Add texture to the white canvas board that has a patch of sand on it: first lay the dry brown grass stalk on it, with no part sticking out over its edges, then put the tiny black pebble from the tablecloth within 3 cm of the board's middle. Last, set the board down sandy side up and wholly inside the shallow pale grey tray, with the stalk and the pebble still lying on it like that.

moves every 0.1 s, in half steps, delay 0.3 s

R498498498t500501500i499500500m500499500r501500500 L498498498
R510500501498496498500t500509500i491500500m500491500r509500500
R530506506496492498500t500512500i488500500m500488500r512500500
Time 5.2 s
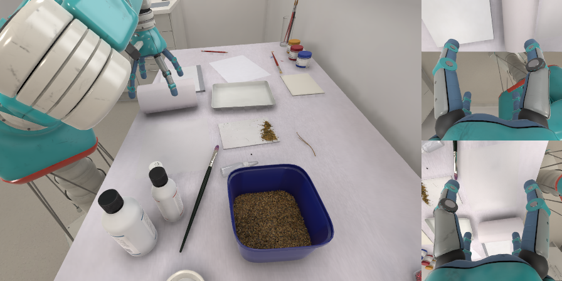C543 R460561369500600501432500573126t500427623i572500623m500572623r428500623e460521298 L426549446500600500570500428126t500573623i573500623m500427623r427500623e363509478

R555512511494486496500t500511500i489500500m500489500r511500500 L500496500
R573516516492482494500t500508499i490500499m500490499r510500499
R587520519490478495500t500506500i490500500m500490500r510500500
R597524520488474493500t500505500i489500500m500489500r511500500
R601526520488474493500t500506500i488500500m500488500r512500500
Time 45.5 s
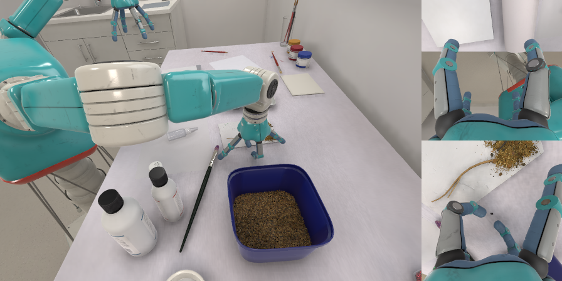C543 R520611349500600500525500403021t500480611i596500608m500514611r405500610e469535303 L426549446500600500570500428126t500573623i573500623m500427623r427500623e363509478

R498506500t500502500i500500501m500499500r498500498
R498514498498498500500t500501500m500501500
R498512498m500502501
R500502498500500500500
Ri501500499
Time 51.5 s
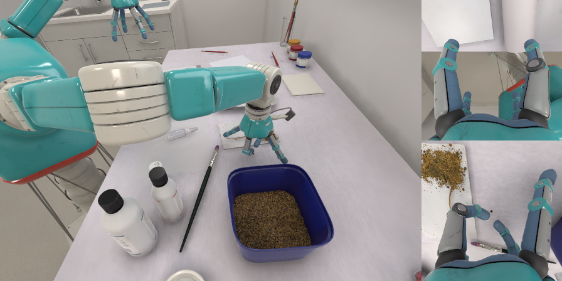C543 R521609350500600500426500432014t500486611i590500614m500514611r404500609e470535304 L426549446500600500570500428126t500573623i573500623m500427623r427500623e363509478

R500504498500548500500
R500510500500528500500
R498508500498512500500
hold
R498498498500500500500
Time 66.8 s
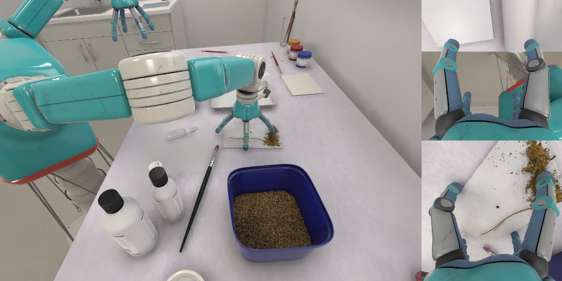C543 R519611371500600500484500401123t500432623i587500616m500568623r411500614e476538317 L426549446500600500570500428126t500573623i573500623m500427623r427500623e363509478

R507498484500536500500e498492498
R505498484500536500500
R503498486500536500500
R503498486500536500500
R501498484500536500500
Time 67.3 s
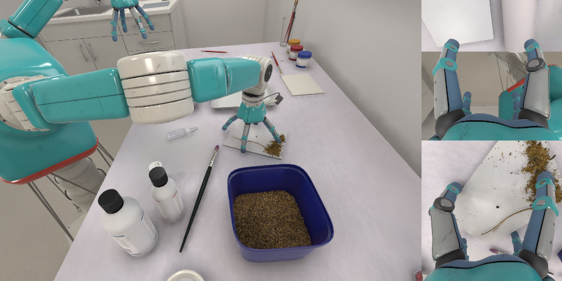C543 R522611367500600500452500412123t500432623i587500616m500568623r413500615e476537316 L426549446500600500569500428126t500573623i573500623m500427623r427500623e363509478

R501498484500536500500
R499498484500536500500
R499500484500536500500
R499500482500536500500
R499498482500536500500
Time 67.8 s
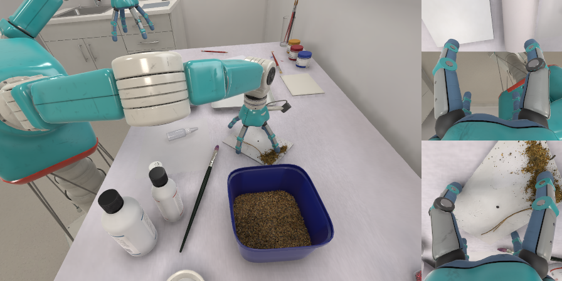C543 R522611363500600500426500433123t500432623i587500616m500568623r413500615e475536313 L426549446500600500570500428126t500573623i573500623m500427623r427500623e363509478

R497498482500536500500
R497498482500536500500
R497500480500534500500
R492500470500534502500
R488498457500532502500
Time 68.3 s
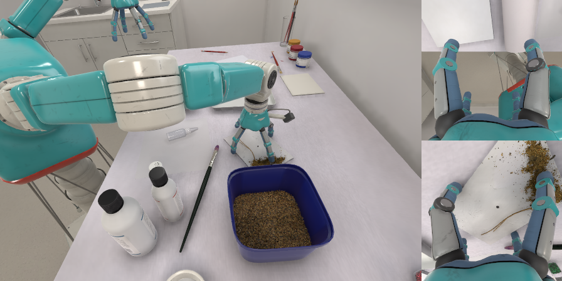C543 R522611359501600500408501460123t500432623i587500616m500568623r413500615e473536310 L426549446500600500570500428126t500573623i573500623m500427623r427500623e363509478

R485500449500532500500
R485500449500530500500
R489500455500522500500
R494500462500512500500
R496500470500506500500
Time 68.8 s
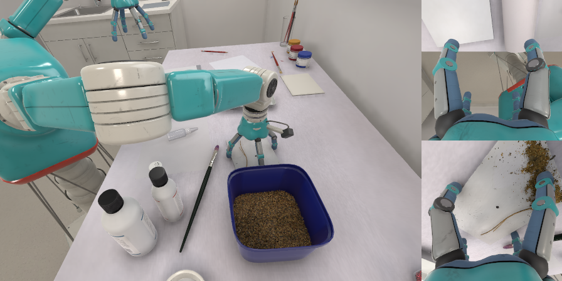C543 R519611348501600500401501489123t500432623i587500616m500568623r413500615e469535302 L426549446500600500570500428126t500573623i573500623m500427623r427500623e363509478

R499500480
R499500488
hold
hold
hold
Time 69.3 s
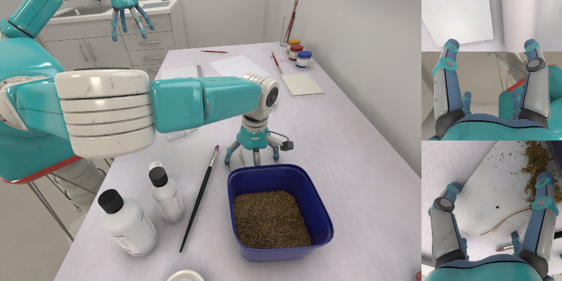C543 R519611342501600500400501496123t500432623i587500616m500568623r413500615e466534298 L426549446500600500570500428126t500573623i573500623m500427623r427500623e363509478

Rt500503501m500497501
Rt500501500m500500501
Rt500498500m500502500
Rt500497500m500503500
Rt500496500m500504500
Rm500503500
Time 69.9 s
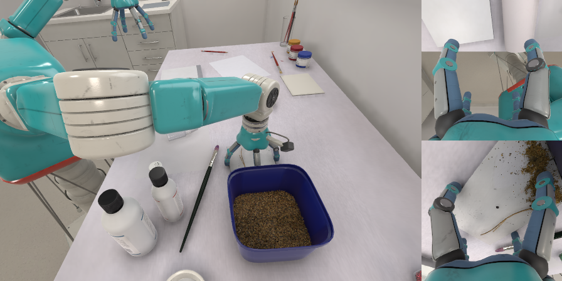C543 R519611342501600500400501496126t500430623i587500616m500569623r413500615e466534298 L426549446500600500570500428126t500573623i573500623m500427623r427500623e363509478

Rt500497500m500502500
Rm500501500
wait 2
Ri501500500
R500494500
R500488500t500501500
R498480504i501500499r499500500
R496472506i503500497r495500497
R486470505500502500500t500509500i508500493m500491500r491500493
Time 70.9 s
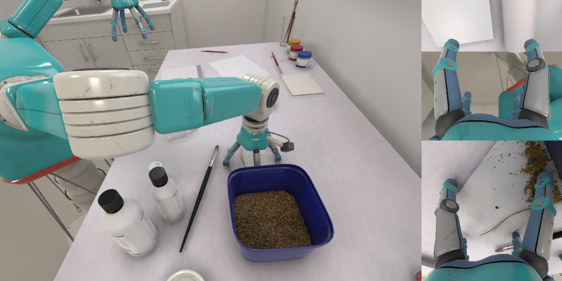C543 R519611341500600500400500496126t500425623i588500615m500573623r413500615e466534298 L426549446500600500570500428126t500573623i573500623m500427623r427500623e363509478

R474470499500506500500t500513500m500487500
R459474488500508502500
R449480479500512502500t500509500m500490499
R446488475500514500500t500506500m500490499
R446492473500514500500t500505500m500489500
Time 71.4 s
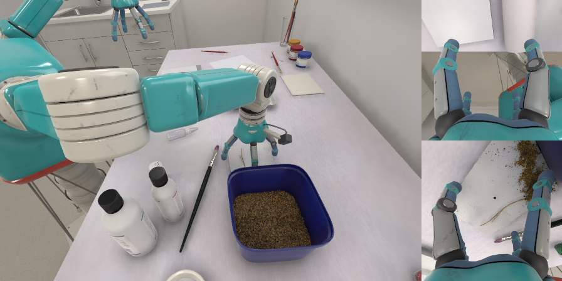C543 R515605342500600500400500498114t500436623i591500613m500563624r406500610e462532294 L426549446500600500570500428126t500573623i573500623m500427623r427500623e363509478

R446496469500514502500t500505500m500488500
R448500465500514502500t500506500m500487500
R450502465500514500500t500507500m500488500e454506461
R450504465500514500500t500508500m500488500e452506463
R454504469502512500500t500508500m500488500e456502470
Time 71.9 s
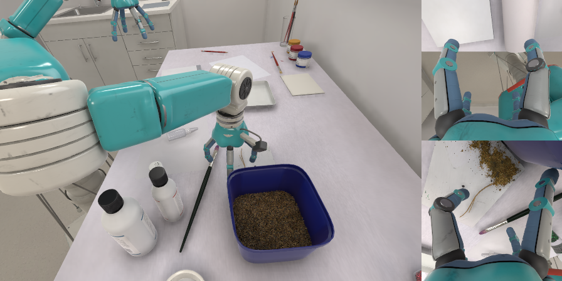C543 R501603335500600500401500511090t500446623i592500612m500549623r404500608e451531284 L426549446500600500570500428126t500573623i573500623m500427623r427500623e363509478

R460504470500512502500t500508500m500488500e463500476
R469502478500508502500t500508500m500488500
R479502485500506500500t500512500m500488500
R487500491t500512500m500493500
R494498494t500512500m500494500
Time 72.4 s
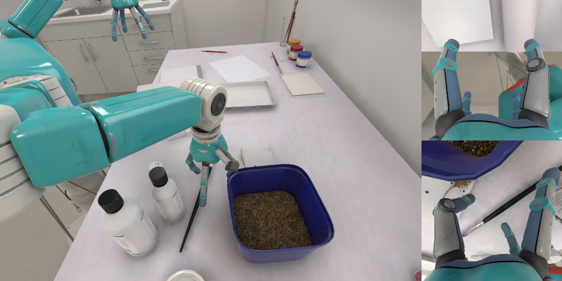C543 R490604327500600501402500522064t500456623i592500612m500533623r404500608e442532276 L426549446500600500569500428126t500573623i573500623m500427623r427500623e363509478

Rt500513500m500496500
Rt500505499m500495498
Rt500512495i502500498m500480491r502500502
Rt500503499i504500497m500498499r499500500
R498502502498502498500t500512496i502500498m500486494r502500502
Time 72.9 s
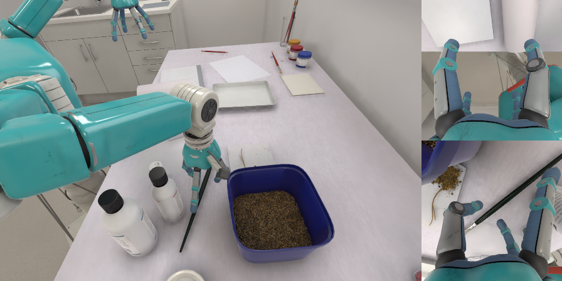C543 R487605325500600500403500524033t500475623i593500612m500521623r404500608e439532275 L426549446500600500570500428126t500573623i573500623m500427623r427500623e363509478

R494508504498504494500t500498502i504500496m500507503r499500499
R494516504498504494500t500506498i502500498m500492496r502500502
R494520502498502494500t500496503i502500498m500510504r499500499
R496520502
R498516502500502498500i504500496
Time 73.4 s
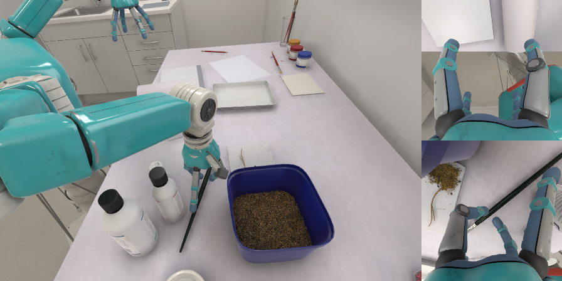C543 R486606325502600499403502526015t500483621i592500612m500511619r405500609e439531275 L426549446500600500570500428126t500573623i573500623m500427623r427500623e363509478

R498510500r498500498
hold
hold
hold
Rt500505500m500496501r498500498
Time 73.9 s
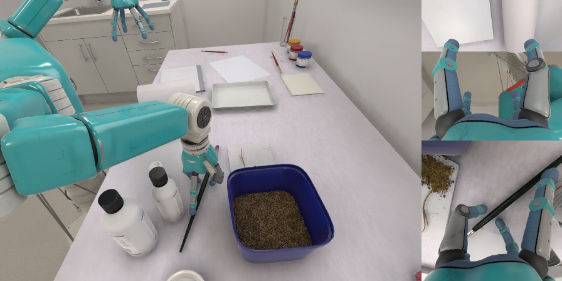C543 R486611326504600498404505527025t500481623i592500612m500519622r406500611e440531276 L426549446500600500570500428126t500573623i573500623m500427623r427500623e363509478

hold
Rt500505500
Rt500505500m500495500
Rt500505500m500494500
Rt500505500m500494500
Rt500505500m500494500
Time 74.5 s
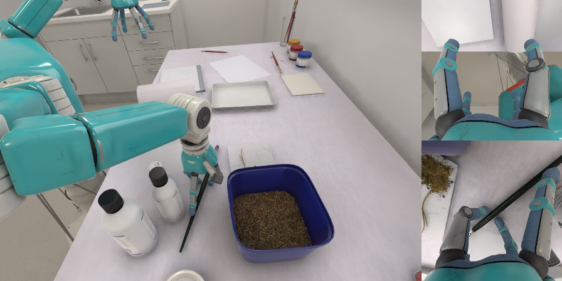C543 R486611326504600498404505527016t500486623i592500612m500515623r406500611e440531275 L426549446500600500570500428126t500573623i573500623m500427623r427500623e363509478

Rt500502499m500496498
Rt500504497i502500498m500494496r500500499
Ri501500500r501500501
Rm500495497r502500501
Rt500503498i499500500r501500501
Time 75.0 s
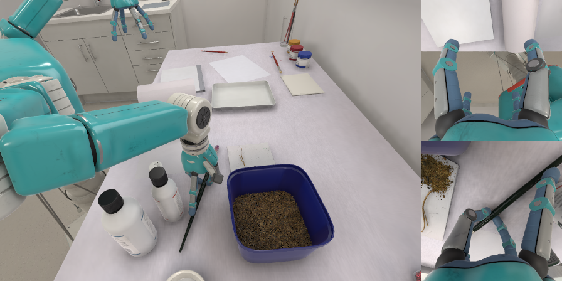C543 R486611326504600498404505527009t500489624i592500612m500512624r406500611e440531275 L426549446500600500569500428126t500573623i573500623m500427623r427500623e363509478

hold
Ri496500503r503500502
Ri496500503r501500501
R500498504
R503496510r501500501
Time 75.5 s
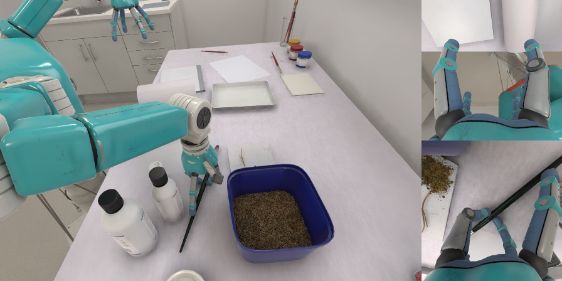C543 R486611326504600498404505527009t500489623i590500613m500512623r409500613e440531275 L426549446500600500570500428126t500573623i573500623m500427623r427500623e363509478

R505496520r500500499
R508498528
R510498531500500498500
R512496535
R514496537
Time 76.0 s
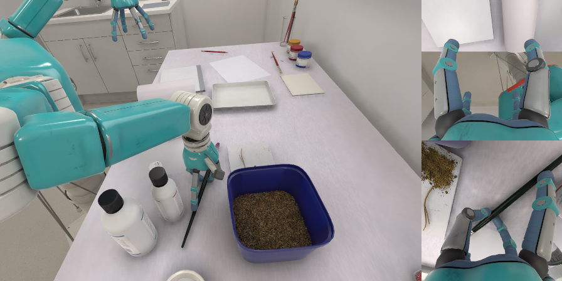C543 R486611329504600498404505527009t500489623i588500615m500512623r410500614e442531277 L426549446500600500570500428126t500573623i573500623m500427623r427500623e363509478

R516498537
R516498535502500502500
R518498535502502504500
R518498533
R516498527500502502500
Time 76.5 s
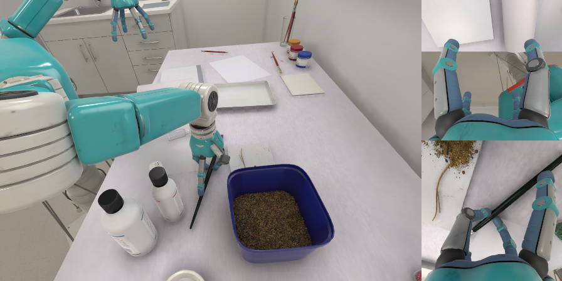C543 R490611339505600498404505527009t500489623i588500615m500511623r412500615e450531282 L426549446500600500570500428126t500573623i573500623m500427623r427500623e363509478

R511498519
R507498514
R504498508
R502498504
R500498500500500502500
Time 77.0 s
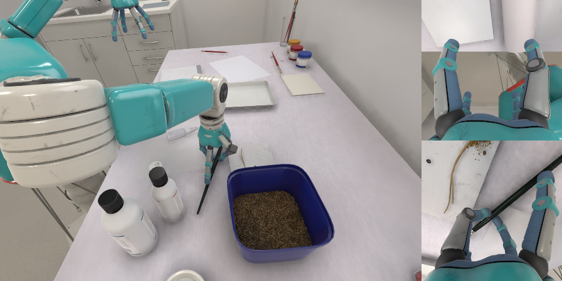C543 R494611346503600499404503529009t500489623i588500615m500511623r412500615e458532289 L426549446500600500570500428126t500573623i573500623m500427623r427500623e363509478

hold
hold
Rt500502499m500496498
Rt500498500i503500498m500500499r496500497
Rt500494501i506500496m500505500r493500494
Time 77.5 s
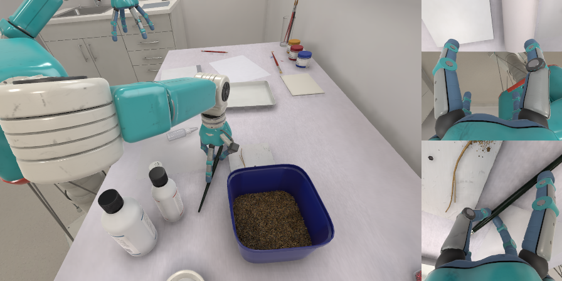C543 R495611347502600499404502529009t500489623i588500615m500511623r412500615e459532290 L426549446500600500570500428126t500573623i573500623m500427623r427500623e363509478

Rt500493500i508500493m500506500r493500494
Rm500506500r494500495
Rt500497500
Ri503500497m500502500r495500496
hold
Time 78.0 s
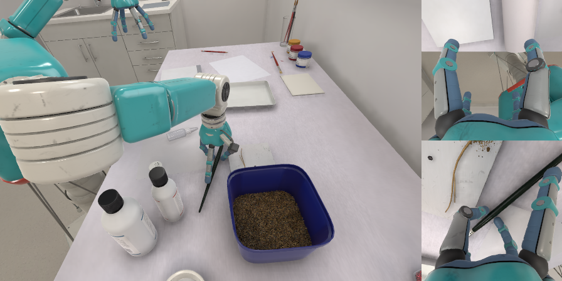C543 R495611347502600499404502529020t500483623i594500611m500516623r409500613e459532290 L426549446500600500570500428126t500573623i573500623m500427623r427500623e363509478

Ri503500497
hold
Ri503500497
hold
hold
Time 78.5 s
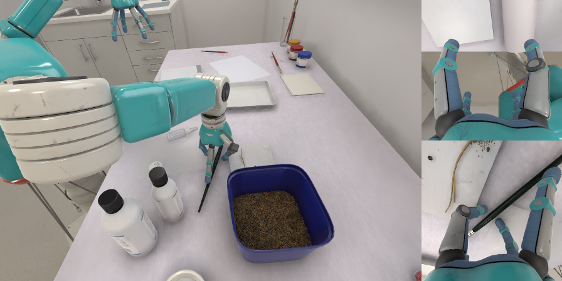C543 R495611347502600499404502529023t500482623i592500612m500518623r404500609e459532290 L426549446500600500569500428126t500573623i573500623m500427623r427500623e363509478

R500488500i505500495
R500478500
R500478500502506500500i503500497
R500484500502514500500i503500497
R504486502500524500500i503500497
R506482504500528502500
R510482505500532502500i503500497
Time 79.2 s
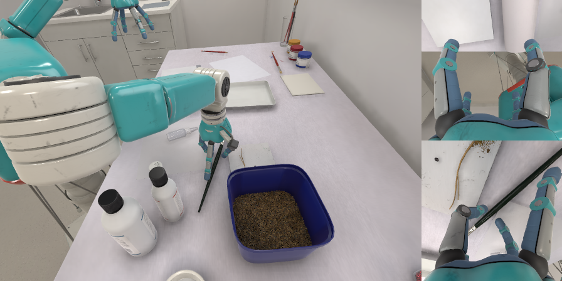C543 R495607347502600500406502533023t500482623i593500612m500518623r404500609e458532289 L426549446500600500570500428126t500573623i573500623m500427623r427500623e363509478

R512486505498534500500
R512490505494536498500
R510494505490536497500
R510494507490534497500
R510494507490534497500
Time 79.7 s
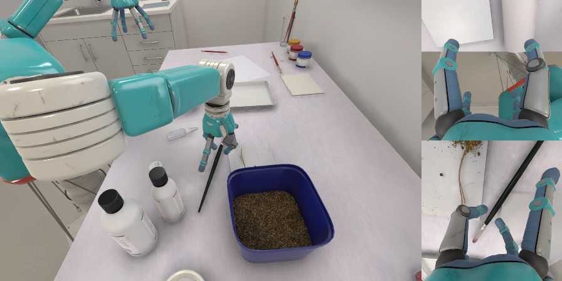C543 R498604349501600498420502560023t500482623i592500612m500518623r404500609e460532291 L426549446500600500570500428126t500573623i573500623m500427623r427500623e363509478

R512496507490534495500
R514496507490534495500
R514496507490534497500
R515496509490534497500e520496531
R515496509490536497500
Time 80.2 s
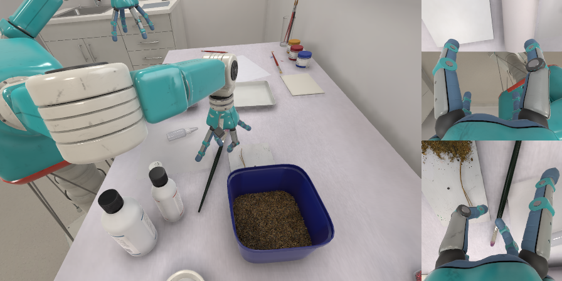C543 R501603350503599488443512582023t500482623i592500612m500518623r404500609e464532297 L426549446500600500569500428126t500573623i573500623m500427623r427500623e363509478

R515494509490536497500
R514496507490534497500
R514496507490532497500
R512496507492530496500
R510496505494524496500
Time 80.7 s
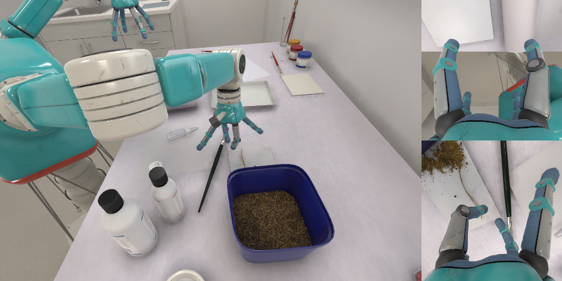C543 R505603353500598479470520593023t500482623i592500612m500518623r404500609e469532304 L426549446500600500570500428126t500573623i573500623m500427623r427500623e363509478

R506496504496516498500
R504496502496512498500
hold
hold
hold
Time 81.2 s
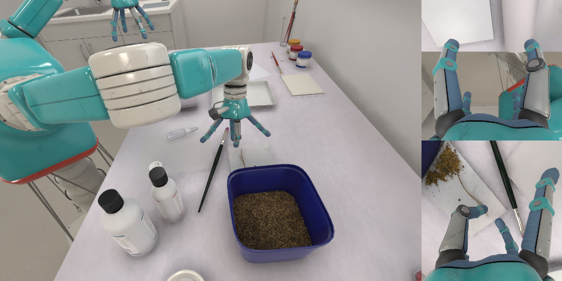C543 R508603354497596473493527596023t500482623i592500612m500518623r404500609e472533310 L426549446500600500570500428126t500573623i573500623m500427623r427500623e363509478

Rt500498501m500503501
Rt500485505m500516505
Rt500468505m500535505
Rt500453500i504500496m500547501
Rt500461496m500542496
Rt500474495
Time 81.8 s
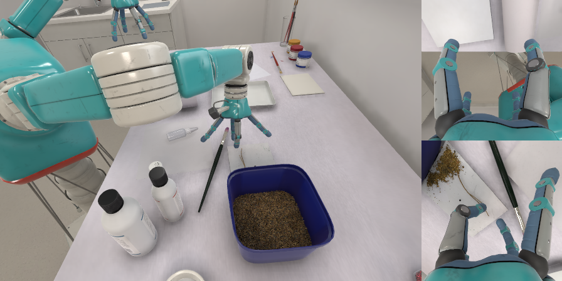C543 R508603354497596473494527596049t500468628i592500612m500531627r404500609e472533310 L426549446500600500570500428126t500573623i573500623m500427623r427500623e363509478

Rt500488496
Rt500496498
Rt500498499
R498508500t500509500m500492500
R500528500500502500500t500515500m500488500
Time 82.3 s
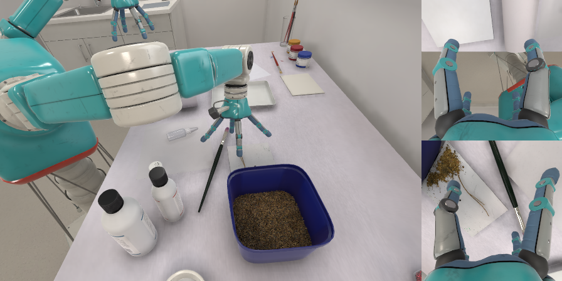C543 R508603354497596473494527596126t500428623i592500612m500571624r404500609e472533310 L426549446500600500570500428126t500573623i573500623m500427623r427500623e363509478

R500538500t500513500m500489500
R500536500t500509499m500490499
R498530496498500502500t500505500m500489500
Rt500505500m500486501
R499522490t500505500m500484500
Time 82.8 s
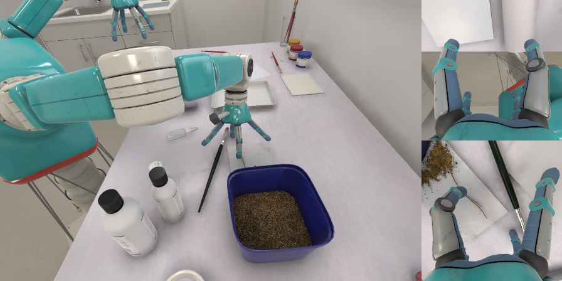C543 R508608355497597474494525597104t500442623i592500612m500559623r404500609e473534311 L426549446500600500570500428126t500573623i573500623m500427623r427500623e363509478

Rt500506500m500484499
R499520486t500507500m500484498
Rt500507500m500482493
Rt500507500m500483493
Rt500506499m500492495
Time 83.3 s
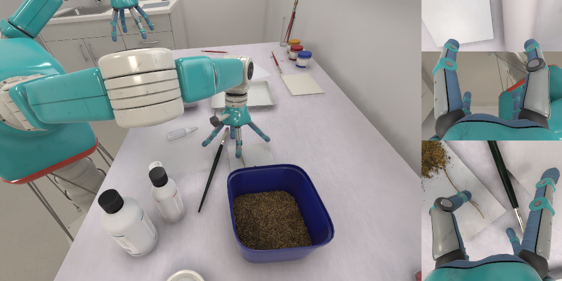C543 R508609356497597476494524597085t500449623i592500612m500547619r404500609e473535311 L426549446500600500570500428126t500573623i573500623m500427623r427500623e363509478

Rt500506497m500495497
Rt500509493m500497498
Rt500511490m500497499
Rt500512491
Rt500510496i503500497m500492497
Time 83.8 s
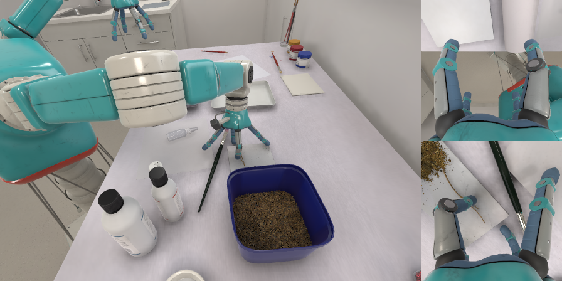C543 R508611355496596472494527596056t500461620i592500612m500530612r404500609e474535312 L426549446500600500570500428126t500573623i573500623m500427623r427500623e363509478

Rt500497502i504500496m500499500
Rt500498499
R498500500t500499498
R498502500t500503497
R498502498m500495498
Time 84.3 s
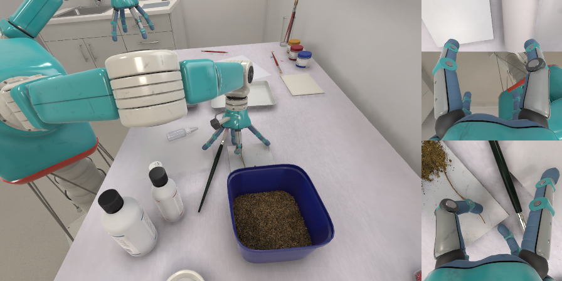C543 R508611354496596472494528596043t500469614i592500612m500525610r404500609e474535312 L426549446500600500570500428126t500573623i573500623m500427623r427500623e363509478

R500502498t500509496i502500499m500485492r502500502
R500502498t500501500i504500496m500499500r500500499
R498502498i503500497m500505502
R498502498t500497502i503500497r497500497
R500496498r498500498
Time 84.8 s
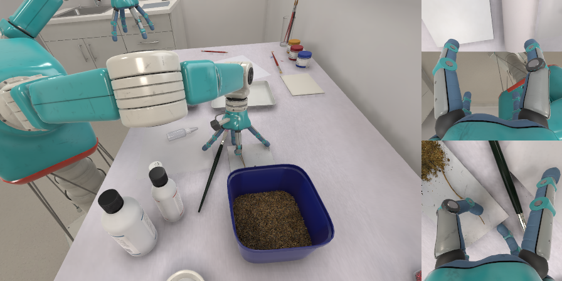C543 R508612355496596472494528596029t500476609i593500611m500518607r405500609e474536313 L426549446500600500570500428126t500573623i573500623m500427623r427500623e363509478

Rm500506503
R498498500r498500498
Rm500502501
hold
hold
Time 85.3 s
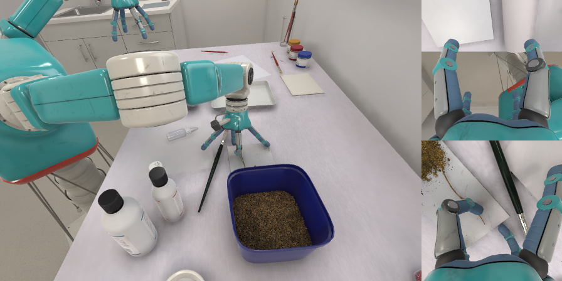C543 R508612354496596472494527596041t500473611i596500609m500527611r405500609e474536312 L426549446500600500570500428126t500573623i573500623m500427623r427500623e363509478

R500500494r499500499
R499500490
R499500488
R499500488
R499500490r498500498
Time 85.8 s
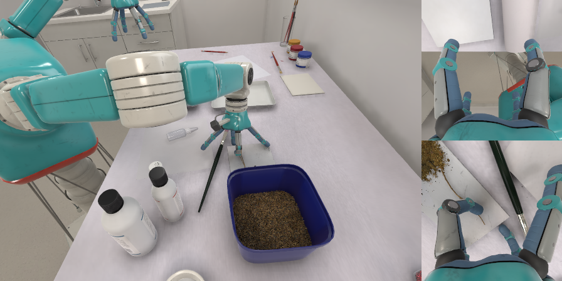C543 R508612354496596472494527596041t500473611i596500609m500527611r404500609e474536312 L426549446500600500570500428126t500573623i573500623m500427623r427500623e363509478

R500500492m500499500
R500498492496500500500
R498496492492502498500
R498494492488502499500
R500490494486500499500m500497500
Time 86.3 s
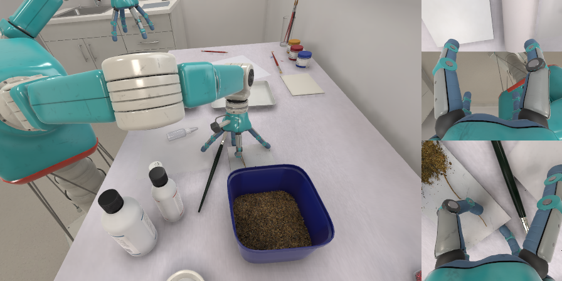C543 R508612352496596472494528596043t500473611i596500609m500529611r404500609e473536311 L426549446500600500570500428126t500573623i573500623m500427623r427500623e363509478

R500488494488500501500
R500488494492500500500m500496499
R500486494m500495499
R500486494m500495498
R496484492500498500500m500494498
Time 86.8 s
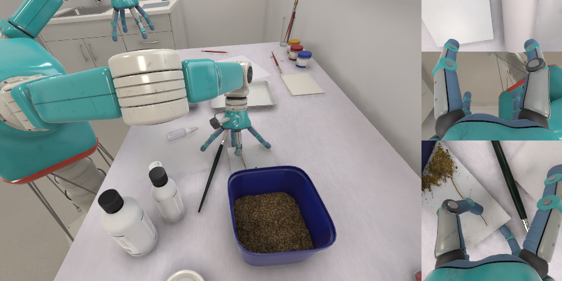C543 R508610351496593463495537593044t500473611i596500609m500530612r404500609e474535314 L426549446500600500570500428126t500573623i573500623m500427623r427500623e363509478

R492482492500494500500
R486486493500488500500m500495498r499500499
R477490491500484500500
R475494491500480500500
R475496491500480500500
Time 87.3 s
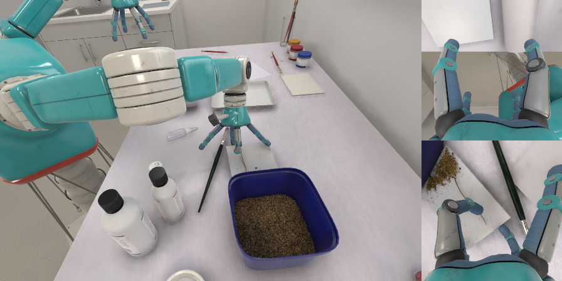C543 R507607350498593462490537592041t500473611i596500609m500527611r404500609e473534311 L426549446500600500570500428126t500573623i573500623m500427623r427500623e363509478

R475498491500480500500
R475498489500480500500
R477498487500482500500m500498499r498500498
R477498487500482500500
R481498489500484500500m500499500
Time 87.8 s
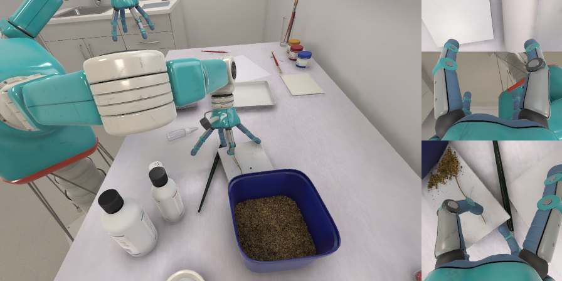C543 R501607348505592462473538589040t500473611i596500609m500526611r405500610e470533306 L426549446500600500570500428126t500573623i573500623m500427623r427500623e363509478

R485498489502486500500
R491500490
R498504492500498500500
R500504496m500499499
R500504498
